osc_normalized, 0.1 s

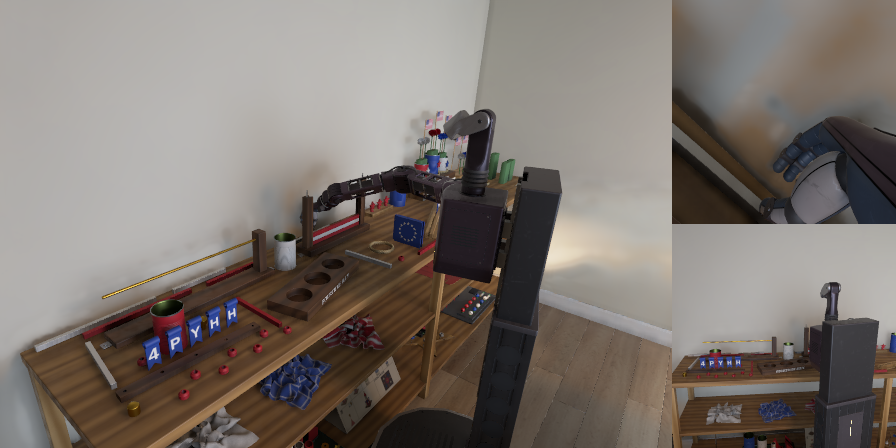R 691 -283 58, 17 -3 -98, 97 -18 17, 24, tips 12 21 105, 18 57 105, 3 58 105, -10 58 102, -23 60 91. Base. Camera -58 1134 701, 38 -85 -37, -91 -41 3

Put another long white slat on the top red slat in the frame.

[0.001, -0.014, -0.049, 0.000, 0.000, 0.000, 0.33, 0.000, -0.007, 0.000, 0.000, 0.006, 0.000, 0.000, 0.006, 0.000, 0.000, 0.000, 0.000, 0.000, 0.006, 0.000, 0.000, 0.000, 0.000]
